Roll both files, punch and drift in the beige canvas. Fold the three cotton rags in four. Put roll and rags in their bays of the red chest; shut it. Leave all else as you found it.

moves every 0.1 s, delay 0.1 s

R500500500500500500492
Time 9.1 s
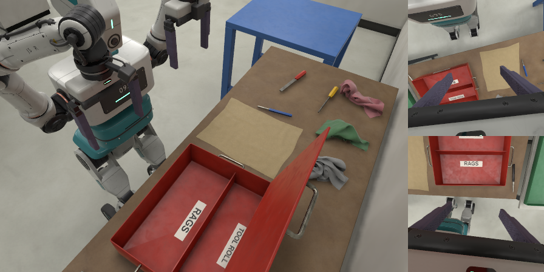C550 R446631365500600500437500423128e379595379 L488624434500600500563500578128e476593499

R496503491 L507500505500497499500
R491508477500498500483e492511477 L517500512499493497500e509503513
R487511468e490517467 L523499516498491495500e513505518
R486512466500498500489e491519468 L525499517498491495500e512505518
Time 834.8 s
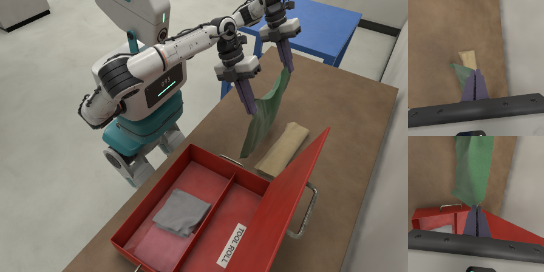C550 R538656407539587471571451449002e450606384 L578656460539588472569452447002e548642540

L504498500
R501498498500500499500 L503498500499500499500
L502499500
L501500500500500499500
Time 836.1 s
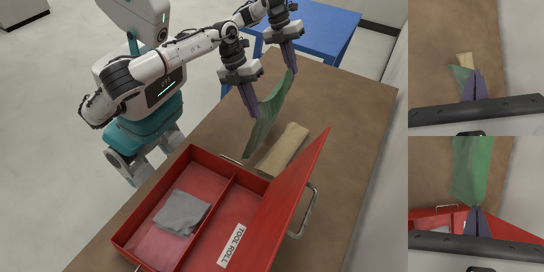C550 R541658404541586470570449450002e451607383 L582658459540587471569450447002e548643539

R502515499 L503515499
R499518500501500501500 L499517501501500501500
R497518502 L497518502502500502500
R496517504501500502500 L495517503501500502500
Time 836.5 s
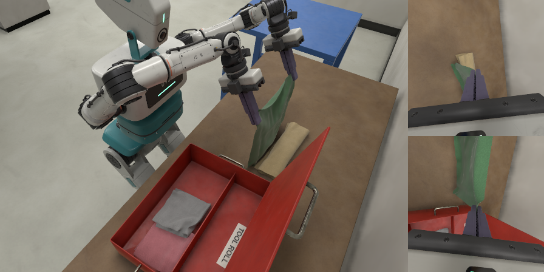C550 R542665403540587471570450449002e452608381 L583665459541587471569450448002e549647541

R493514506502500502500 L493515506501500502500
R491512507502500502500 L491512508502500503500e497501508
R487510509502500503500 L487510509502501503500
R485509511502500503500e497497501 L485508511502501502500
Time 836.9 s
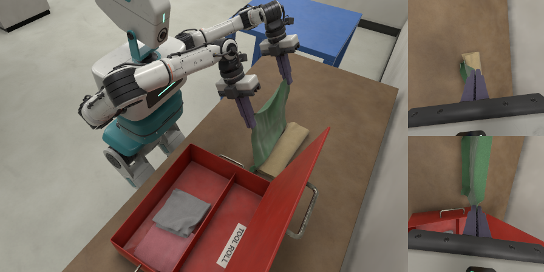C550 R538672406538588473572453448002e452610380 L579671462537589473571454447002e548649544

R484509512502500503500e496496501 L484509512502500503500
R483509512502500503500 L484509512502500503500
R484510511502500503500 L484511511502500503500
R484512511502500503500 L484512512502500503500
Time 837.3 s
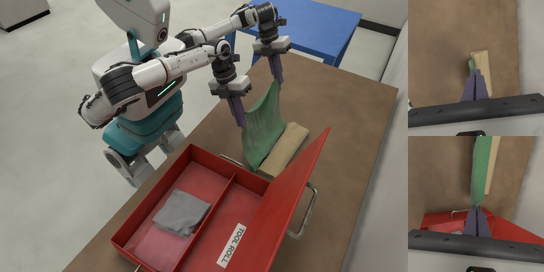C550 R531676411534591475574458447002e451608380 L572675467534591475572458445002e546650549

R483513512502501503500 L483513513503500503500
R482514513503501504500 L482514512503500504500
R483514513503500504500e499499500 L483514512502500504500
R483514512502500503500 L483514512502500504500
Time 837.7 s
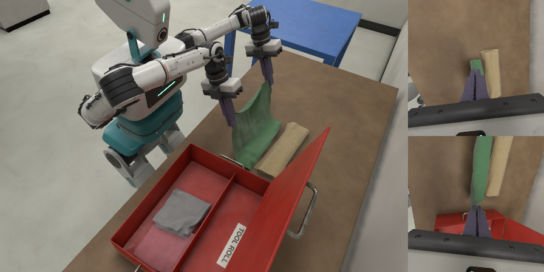C550 R524682417529593479575464445002e451609379 L565681472530593478574463444002e544652553

R483513513502500504500 L483514513503500504500
R482514513503500505500 L483514513504501504500
R483515512504500505500 L483514512504501505500
R483514512504500504500 L482514512503500505500
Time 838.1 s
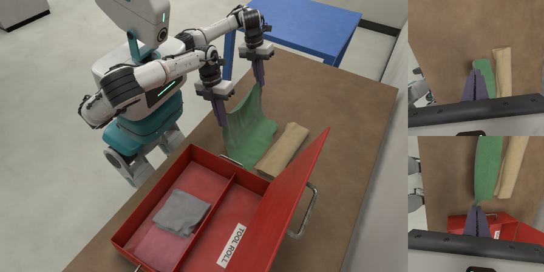C550 R516688422524595482577470444002e451609379 L557688478525595482576470442002e542655558

R483513512503500504500 L483514513503500505500
R483513512503500505500e501501501 L483513512503500505500
R484514512503500505500 L484513512503500504500
R484513511503500504500 L485514511503500504500
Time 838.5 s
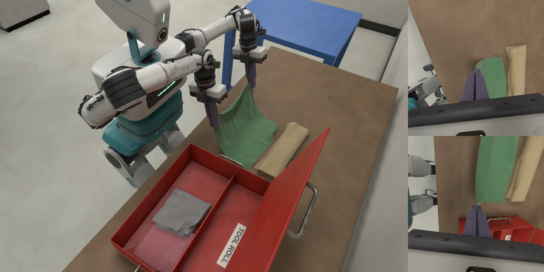C550 R509694428518598487579478443002e452610379 L550694483518597486578477441002e539657561

R485513511503500503500 L485514511503500504500
R485513511503500504500 L485513510503500504500
R485512510503499504500 L486511510503500504500
R487509510503500504500 L486509510503500504500
